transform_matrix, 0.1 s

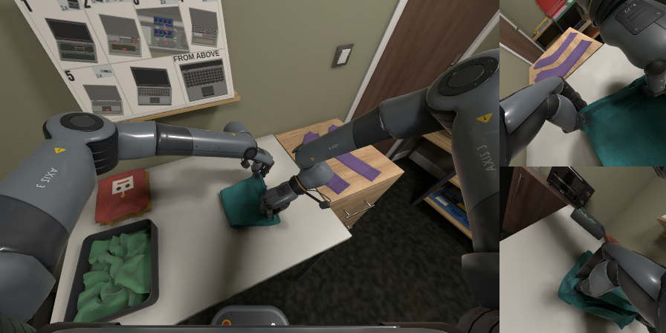R 433 -71 40, -4 20 -98, -25 95 20, 0, tips 15 36 124, 24 51 125, 6 52 125, -13 48 121. L 586 -41 68, -4 13 -99, -31 94 13, 0, tips 15 -34 124, 24 -51 125, 6 -52 126, -13 -48 121. Base. Head 0 49. Camera 128 0 639, 66 0 -75, 0 -100 0
right matrix: -0.966 -0.254 -0.038 0.433 -0.257 0.946 0.197 -0.071 -0.014 0.201 -0.980 0.040; gripper: 0.000; thumb: 0.015 0.036 0.124; index: 0.024 0.051 0.125; middle: 0.006 0.052 0.125; ring: -0.013 0.048 0.121
left matrix: -0.949 -0.312 -0.044 0.586 -0.315 0.941 0.125 -0.041 0.002 0.133 -0.991 0.068; gripper: 0.000; thumb: 0.015 -0.034 0.124; index: 0.024 -0.051 0.125; middle: 0.006 -0.052 0.126; ring: -0.013 -0.048 0.121
base: 0.000 0.000 0.000
head: 0.000 0.849

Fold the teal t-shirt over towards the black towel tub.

right matrix: -0.966 -0.256 -0.037 0.433 -0.258 0.948 0.188 -0.071 -0.013 0.191 -0.982 0.030; thumb: 0.022 0.072 0.105; index: 0.022 0.028 0.113; middle: 0.006 0.040 0.119; ring: -0.012 0.048 0.121
left matrix: -0.949 -0.312 -0.044 0.587 -0.315 0.941 0.125 -0.046 0.002 0.133 -0.991 0.065; thumb: 0.022 -0.072 0.105; index: 0.022 -0.027 0.113; middle: 0.006 -0.039 0.119; ring: -0.012 -0.048 0.121
